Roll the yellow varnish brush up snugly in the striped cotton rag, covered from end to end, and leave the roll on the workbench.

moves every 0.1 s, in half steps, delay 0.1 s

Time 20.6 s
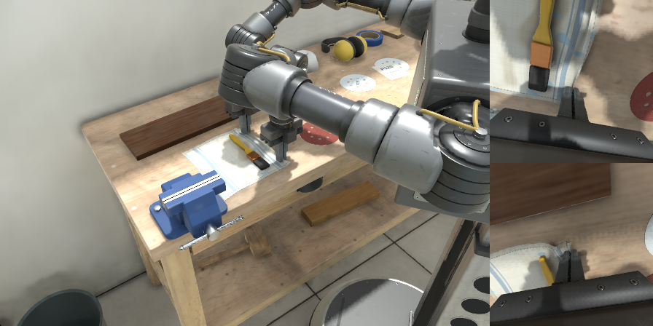C541 R492683498500600500582500557002e537582525 L516683464500600500582500557002e497588412

R491466493493500509500 L488468492505500491500
R482456488492500512500 L482458488508500488500
R478462483493500509500 L477460481508500488500
R471468477493500509500 L468470476508500488500
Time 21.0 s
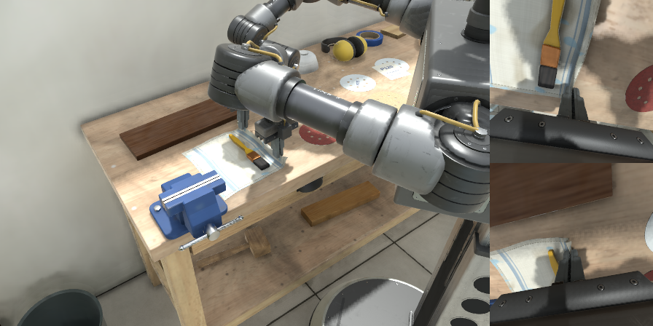C541 R489677497494600496582507557002e539579528 L514677462506600504582493557002e493585407

R463478474491500510500e497490493 L463478474508500488500
R458488472492500512500 L460488471507500491500
R458498472492500512500 L457496470507500491500
R460508471492500512500 L459508469506500489500
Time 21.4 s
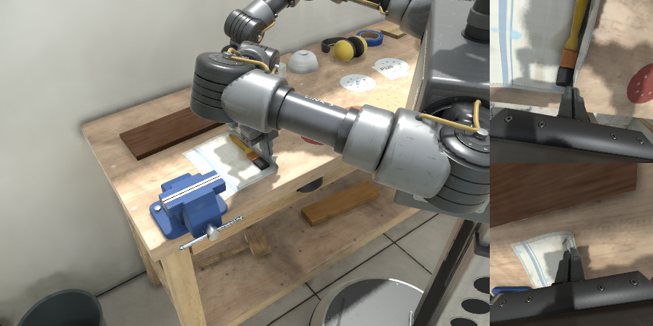C541 R481673491487599491581516557002e539577527 L506673456513599509581484557002e486583395

R462516472492500512500 L461518473508500488500
R466528475492500512500 L463530474508500488500
R470536480494500511515 L469536478507500491514
R482526488496500506508 L481526486504500494507
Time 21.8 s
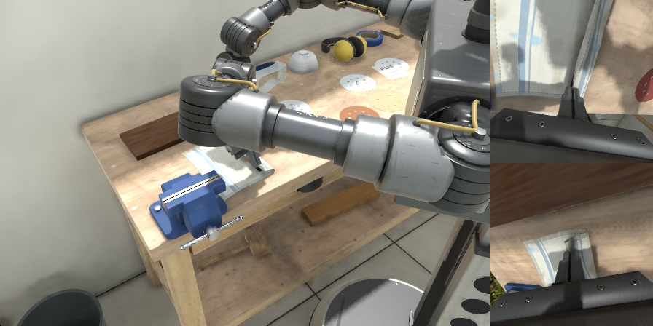C541 R473678485479597485579526555002e536584525 L497679450522597515579474555002e481590383

hold
L502500499
hold
R500500500
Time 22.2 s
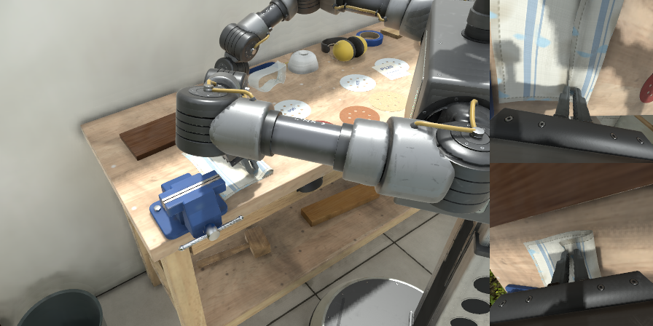C541 R473679485478596484579527555010e536585524 L497680450523596515579473555008e480591381

R497502499501500502510 L497500499500500500512
R494502496 L494502496
R492498492 L491502493
R498478494496500502500 L491496493499500503500
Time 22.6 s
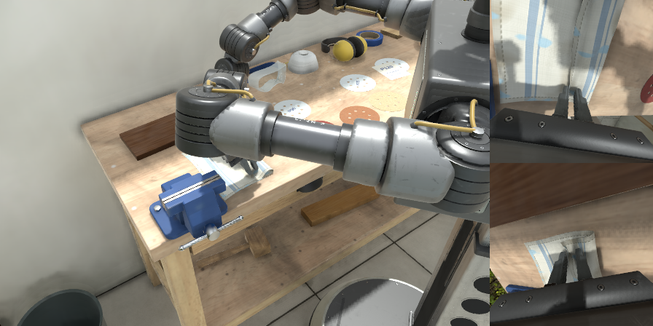C541 R471680484477596485579528555020e535586524 L495680449523596515579473555020e480591381

R512456502495500504504 L491488493497500503506
R540434512493500509500 L489478494496500506500
R570426516492500512504e567450576 L485470495495500509505
R590432519492500512500 L484462503494500511500
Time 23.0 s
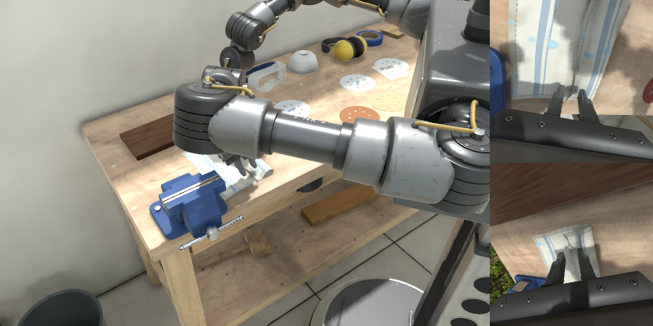C541 R478668486471594481577535554028e544578534 L492676448519597513580477556031e480587381

R599444515492500512504 L484464513492500512506
R604454506490500513500 L489474531492500512500
R608462498489500511504 L499486544490500513506
R608470483489500511500e573490550 L510494550490500513500
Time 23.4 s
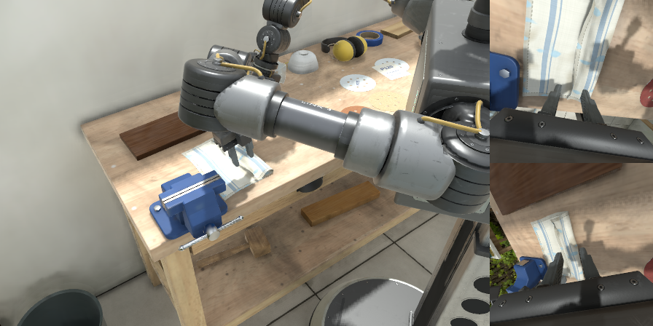C541 R499658487463589475573545551036e562574550 L491671453510599507581487557043e484581390

R603476467489500511504e554492531 L513498551492500512506
R589484448491500510500e525494513 L512500545494500511500
R569490436493498509504 L511500537493500509506
R545494442494498507500 L508500529495500509500
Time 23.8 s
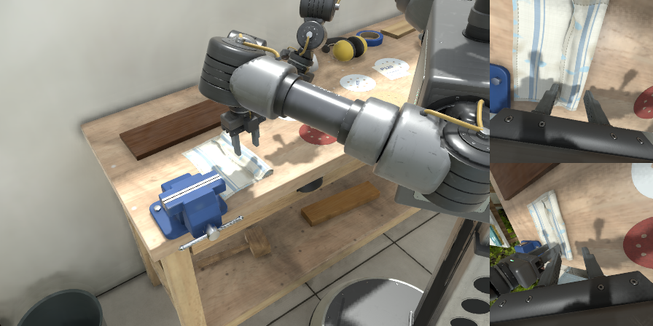C541 R517654480456585471570553548044e569573554 L493671462503600502582496557055e490580401

R525498457495500504500 L507500521496500506500
R510500476
R504500490 L502500504
hold
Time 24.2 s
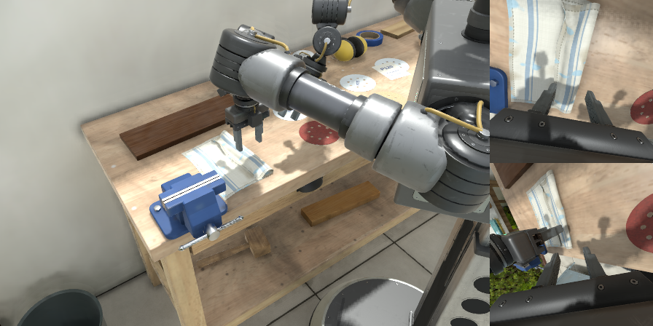C541 R521653473454583468568556547044e565572551 L494670465500600500582500557055e495580408

R501500497
hold
hold
hold
L500524500
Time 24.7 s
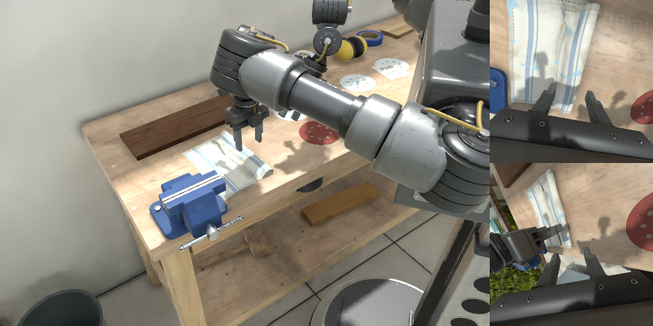C541 R521653472454583468568556547044e564572551 L494671465500600500582500557055e495580408

R497502499 L499548498
L499554498
L498544501500500500496
L500532500
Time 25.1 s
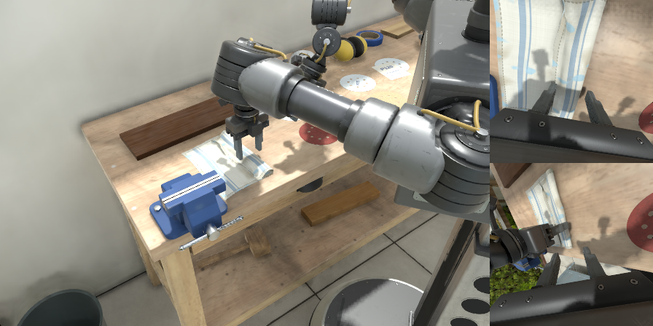C541 R521654472454583468568556547044e564572551 L494680465500600500582500557055e495586409

L502520499501500502475
L500508500
L500502500500500500500
hold
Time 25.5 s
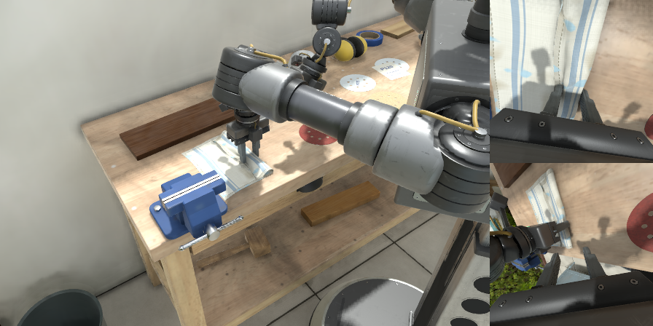C541 R521654472454583468568556547044e564572551 L494683465500600500582500557033e495588410

L500502500501500497500
R495508498499500503500 L505498502508500488496
R488518492497500503500 L509492507518500475500
R475532482496500506500 L513486510527500461500
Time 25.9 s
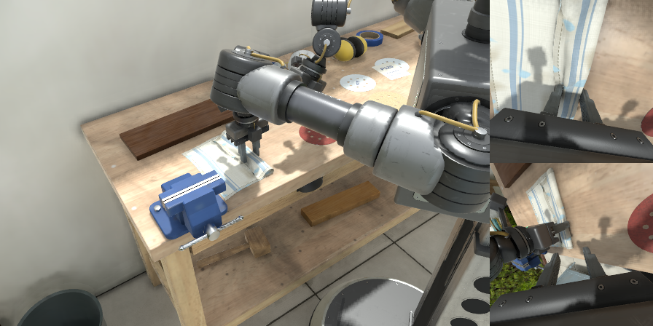C541 R520655472453582467567557547044e564575551 L495682466508600505582491557033e492589406

R466544475496500506500 L513482510534500451500
R460552471496500506500 L513480510538500447500
R457556470498500505500 L515480509540500444500
R460556471e467560477 L515482509540500444500
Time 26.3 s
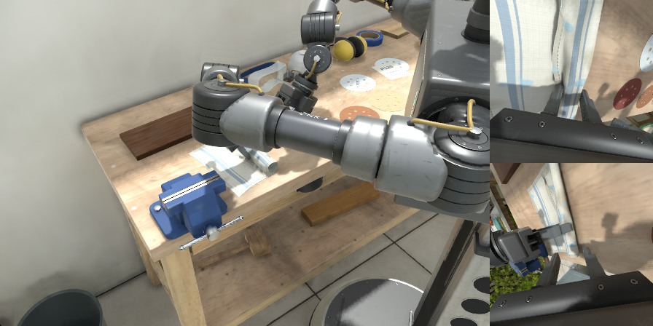C541 R513664467450580465565561545044e559584550 L497679468537589526573455551032e485595393

R463554474499500503492e467550479 L512484508537500448500
R470546480 L509488507532500456500
R479536485500500500467 L507492506525500466500
R488518492 L504492505516500480500
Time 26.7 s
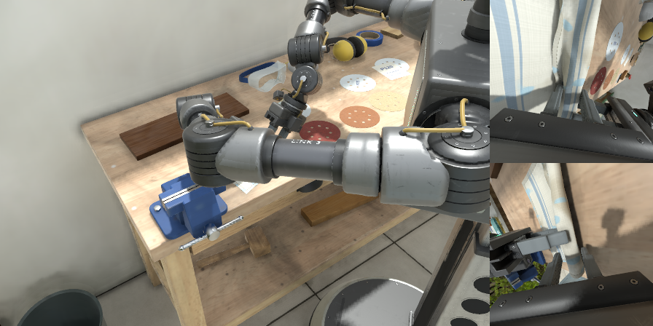C541 R506675462449579465565561545030e553595545 L500676470564563544552423536032e482608383

hold
L504498500501500497500
L504498500499500498514
R499500498500500500497 L503498501499500498510
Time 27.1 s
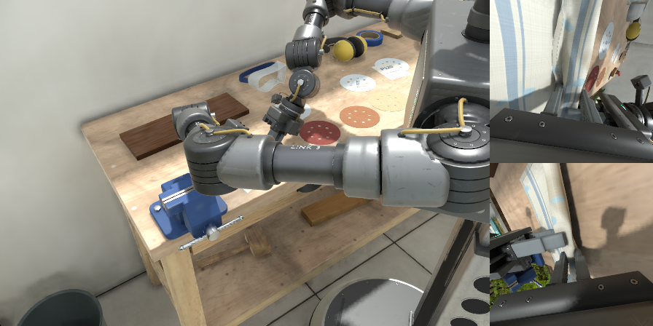C541 R505676461449579465565561545014e551597544 L500676470567557547547418532038e482612381

R499500498500500500497
hold
hold
hold
L499498498498500501506
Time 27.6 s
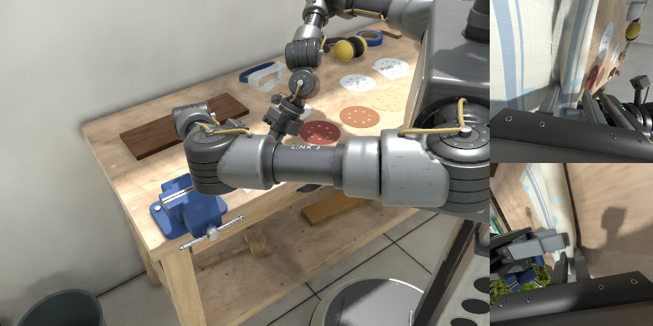C541 R505676461450579465565561545014e551598544 L500676470567557547547418533043e482612381

R500502500504500494500 L487484490
R500504500511500485500 L470466480
R498506496522498469500 L448442470501500502500
R496508495533498454500 L433428463499500503493
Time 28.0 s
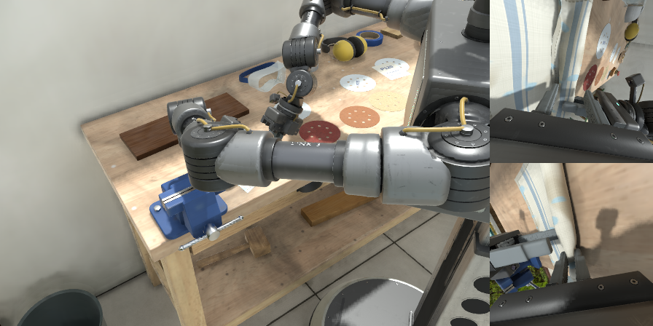C541 R505677461459586471571551550014e545591537 L495669467567558546548419533049e480606379

R497512497544500438500 L410424462497500503500
R498512501552502428500 L397436465497500503488
R498510501555502425500e420466304 L395454466497500503500
R500506500553500426500e436482280 L395472462497500503500
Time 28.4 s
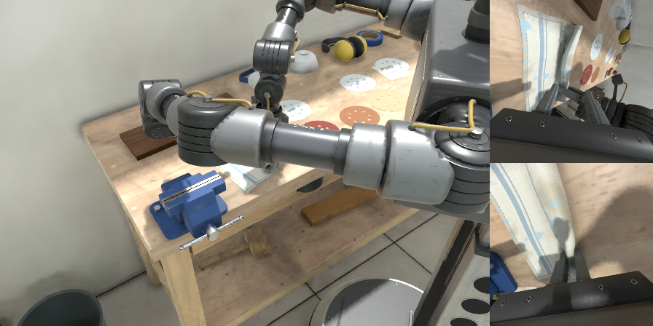C541 R504679461504600503582495557014e528579505 L474656459565560546549420535049e481593384

R500504500546500435500 L411486459
R499502498538500447515 L429494465
R498500496524500468504 L458500478
R501500497510500487500 L486502493
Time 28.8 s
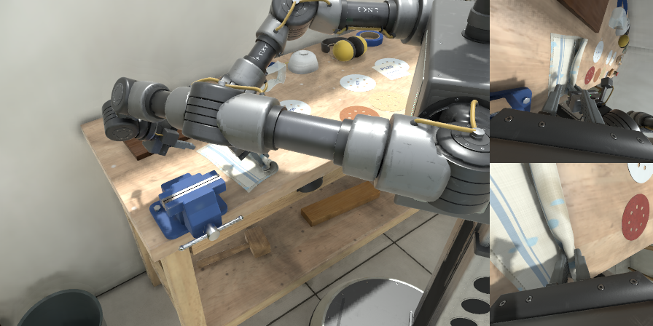C541 R504679460539588527572453550014e522582474 L460654452565561545550421535037e483593389

L501500502
R503500503 L503500503499500503500
hold
R497500497500500500515
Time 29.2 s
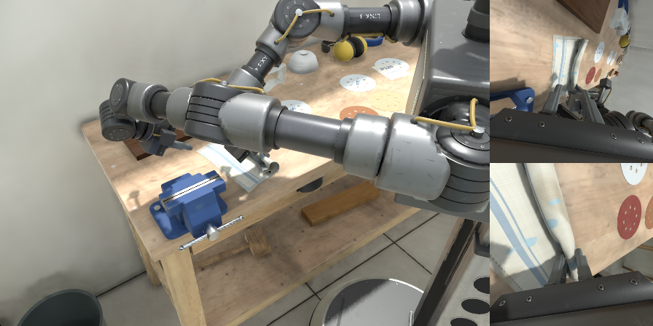C541 R504679461541587528571450549018e522585466 L459654452564562545551422536037e483594390

R485496489496500506500 L497500497
R470490480491500515518 L495500498499500503505
R465488478483500527500e502462551 L502500504494500507500
R469488478475500534500e505458594 L512502508490500513510
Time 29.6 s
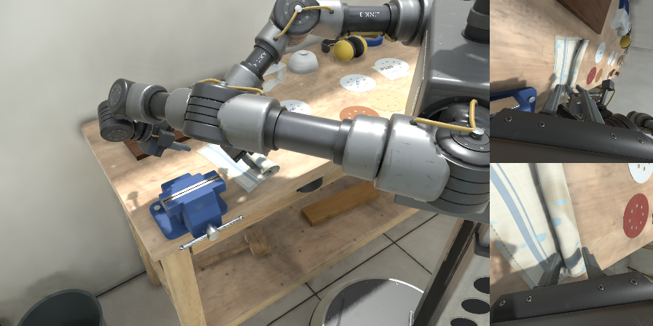C541 R500678458535590525574457551040e522584467 L458654451564563545552422536040e483594390

R483476490467500544500e514458648 L533510521483500522500
R498458501462500553504e532470690 L550516531477500533508
R522440517458500559500e558478710 L571524535469502541500
R546430533456500562500e585486712 L585530536467502546500e502454495
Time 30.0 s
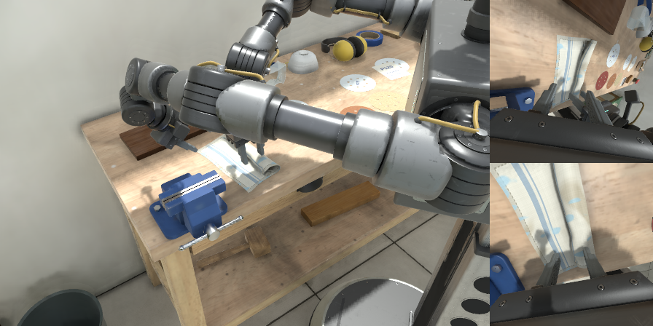C541 R498671457498600499582502557044e528575505 L468658457548581533566442547055e483583389

R569428545459500556500 L593538535465500551500
R581434553464500550500 L597544535465500551500
R583448554471500538500 L591546531468500548500
R578460552477500529500 L575544525472500542500
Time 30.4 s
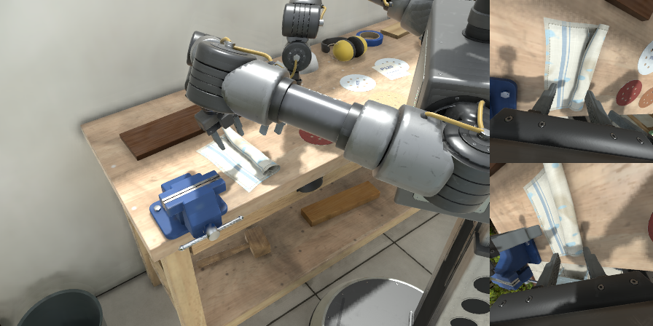C541 R513657467462589475573546551044e552575541 L488666464516598511580481556055e489577398

R558476541486500519500 L550530516478500531500
R536490524493500509500 L529518507486500519500
R516498508497498503500 L512508502495500509500
hold
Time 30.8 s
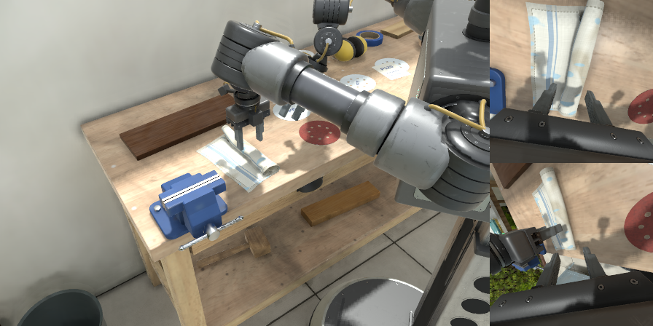C541 R522654473454583468568556547044e565578553 L495671466500600500582500557055e496577409

R499500498500500500500
hold
hold
R501498502e501486497 L503520503500500500509
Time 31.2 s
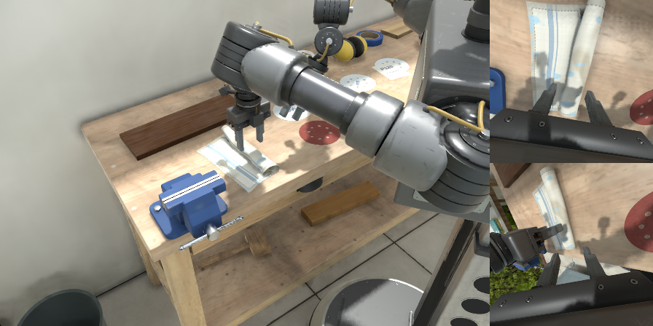C541 R522654473454583468568556547044e565579553 L495671466500600500582500557055e496577409

R501498502e506474500 L503540503
L503550501
L500546500500500500497
L501536502
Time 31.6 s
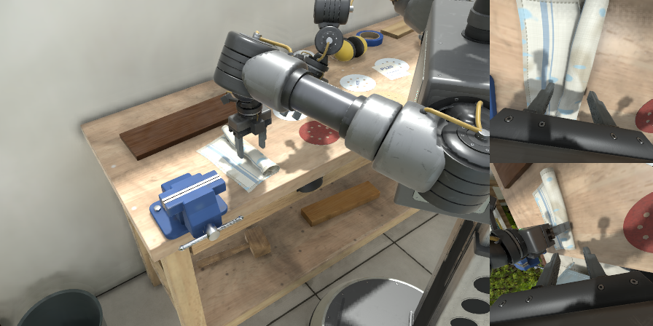C541 R522653473454583468568556547044e566575553 L496679467500600500582500557064e496582411

L502524499500500500467
L502510499
hold
hold
